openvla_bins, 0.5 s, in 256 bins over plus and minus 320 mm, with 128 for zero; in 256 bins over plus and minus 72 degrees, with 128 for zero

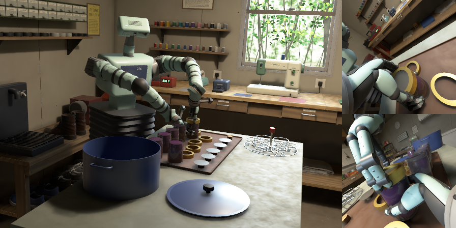R 124 95 1960, 88 44 -20, -31 20 -93, 56, tips 13 3 105, 20 71 105, 6 73 105. L 119 31 1949, -6 97 22, 11 23 -97, 66, tips 13 -1 105, 20 -80 106, 5 -80 105. Base. Camera 571, 5 -97 -23

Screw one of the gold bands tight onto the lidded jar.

128 128 128 128 128 128 131 128 128 128 128 128 128 128 128 128 128 128 128 123 230 151 161 128 128 128 128 128 128 128 128 128 128 128 128
